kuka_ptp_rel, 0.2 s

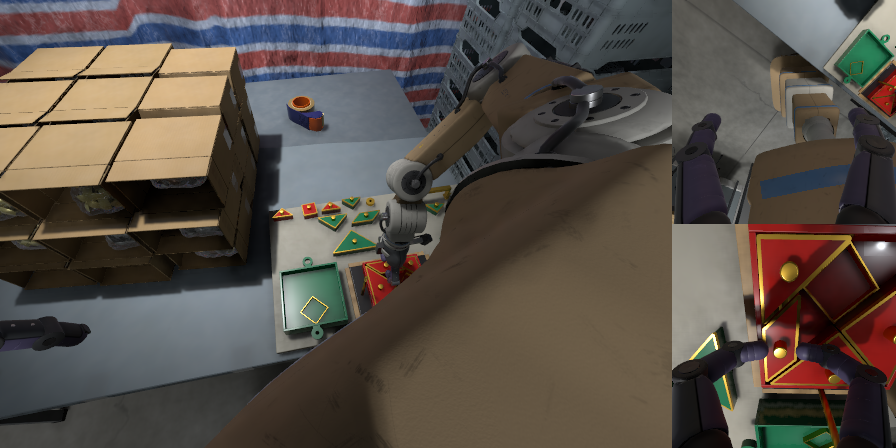R joints 59 66 -117 122 -43 -38 -8, 165 -366 55, 0 0 -100, -78 63 -1, 24, tips 0 -22 130, 0 19 131. L joints 133 18 -84 120 -84 45 -73, 254 128 481, 0 0 -100, 0 -100 0, 126, tips 0 75 146, 0 -74 147. Torso joints 601. Base. Head -48 56. Camera 63 -55 709, 37 -42 -83, -74 -67 0

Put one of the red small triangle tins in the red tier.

R: PTP_REL {A1 1.05, A2 0.69, A3 0.40, A4 1.19, A5 -1.75, A6 0.33, A7 2.04}
R: GRIP(22.2)
R: SET_thumb({thumb_x 0.0, thumb_y 1.0, thumb_z 0.0})
R: SET_index({index_x 0.0, index_y -1.1, index_z 0.0})
